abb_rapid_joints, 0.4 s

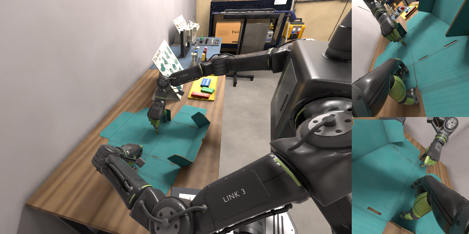R joints 71 19 -84 56 -71 61 114, 552 -45 16, -1 0 -100, -2 100 0, 52, tips 15 1 124, 15 92 125, 6 44 74, -10 40 66, -21 39 60. L joints 55 35 -58 63 97 -66 -68, 551 182 -3, 2 -5 -100, -17 98 -5, 28, tips 16 -17 107, 16 -76 107, 6 -44 75, -10 -40 67, -21 -39 60. Torso joints 387. Base. Camera 204 490 592, 34 -70 -63, -92 -40 -5
T_ROB_R: MoveAbsJ [71.0,19.3,-83.8,55.7,-70.7,61.2,114.1], vmax, fine, tool0;
T_ROB_R: g_MoveTo 51.9;
T_ROB_R: Set_thumb [15.3,1.0,124.4];
T_ROB_R: Set_index [15.2,92.0,124.9];
T_ROB_R: Set_middle [6.3,43.7,73.9];
T_ROB_R: Set_ring [-10.3,40.0,66.2];
T_ROB_R: Set_little [-21.4,38.8,59.9];
T_ROB_L: MoveAbsJ [55.2,34.7,-58.5,62.6,97.4,-66.5,-68.2], vmax, fine, tool0;
T_ROB_L: g_MoveTo 28.1;
T_ROB_L: Set_thumb [15.9,-16.8,106.5];
T_ROB_L: Set_index [16.2,-76.1,106.8];
T_ROB_L: Set_middle [6.0,-43.7,74.6];
T_ROB_L: Set_ring [-9.8,-40.2,66.6];
T_ROB_L: Set_little [-21.2,-39.2,60.0];
Set_torso [387.2];
Set_base [0.0,0.0,0.0];

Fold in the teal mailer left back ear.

T_ROB_R: MoveAbsJ [70.9,18.3,-85.4,54.6,-72.6,60.2,115.7], vmax, fine, tool0;
T_ROB_R: g_MoveTo 50.6;
T_ROB_R: Set_thumb [15.4,0.8,123.9];
T_ROB_R: Set_index [11.2,89.3,124.9];
T_ROB_R: Set_middle [6.1,43.7,74.3];
T_ROB_R: Set_ring [-10.4,40.1,66.3];
T_ROB_R: Set_little [-21.3,38.9,59.7];
T_ROB_L: MoveAbsJ [54.0,34.7,-55.7,63.2,100.8,-66.7,-69.9], vmax, fine, tool0;
T_ROB_L: g_MoveTo 29.0;
T_ROB_L: Set_thumb [16.1,-17.3,106.5];
T_ROB_L: Set_index [15.9,-77.6,107.6];
T_ROB_L: Set_little [-20.9,-39.2,60.1];
